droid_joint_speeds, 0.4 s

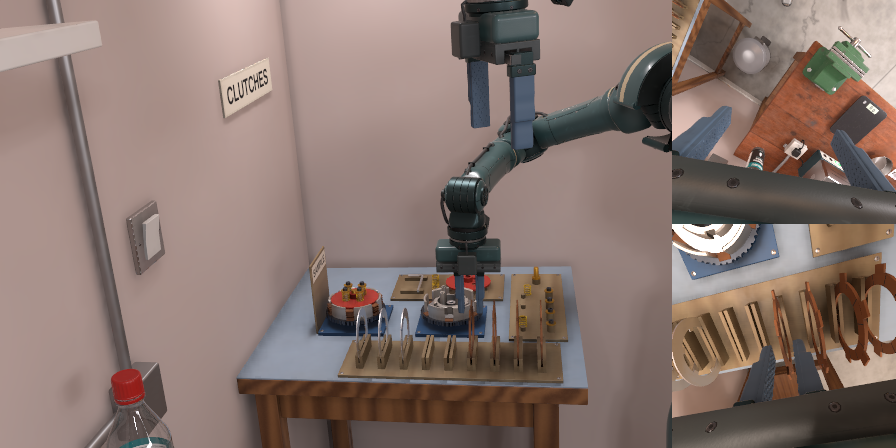R joints 55 57 -72 111 68 -86 -15, 405 -255 109, 0 -1 -100, -92 39 0, 21. L joints 139 22 -128 58 -45 103 -154, 516 213 537, 0 0 -100, 0 100 0, 110. Torso joints 501. Base. Camera 823 1022 724, -14 -94 -31, -98 18 -9

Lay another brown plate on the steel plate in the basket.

[-0.01, 0.00, 0.00, -0.02, 0.02, 0.01, -0.02, 1.00, 0.00, 0.00, 0.00, 0.00, 0.00, 0.00, 0.00, 0.00, 0.000, 0.000, 0.000, 0.000]
